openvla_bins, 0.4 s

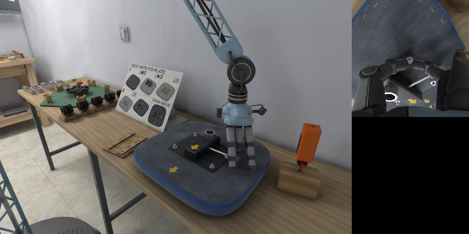R 202 110 764, 1 92 39, 4 39 -92, 6, tips 0 -16 158, 30 110 169, 0 14 161, -30 106 170. Base. Camera 1288, -2 -91 -43

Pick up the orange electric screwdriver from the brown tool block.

133 86 104 128 131 123 59 128 116 128 128 137 120 128 139 127 128 137 122 128 128 128
